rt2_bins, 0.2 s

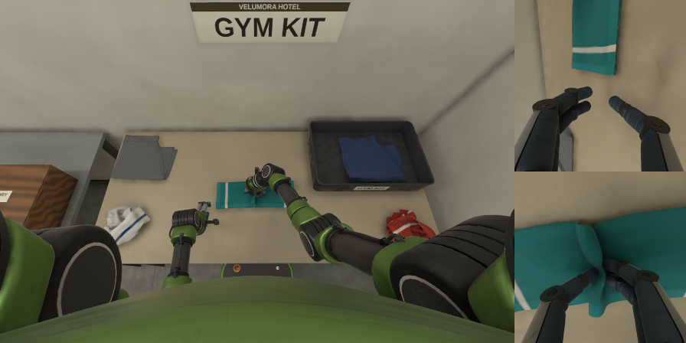R 462 9 23, 0 0 -100, 0 -100 0, 3, tips 0 -10 145, 12 11 146, -12 9 146. L 367 227 72, 67 -7 -74, -74 1 -67, 24, tips 0 21 145, 12 -20 146, -12 -20 146. Base. Head 0 64. Camera 94 1 1028, 44 0 -90, 0 -100 0

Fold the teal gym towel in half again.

0 128 128 143 128 128 128 255 128 128 128 128 128 128 128 128 128 128 128 128 128 128 128 207 128 128 128 128 128 128 128 128 128 128 128 128 128 128
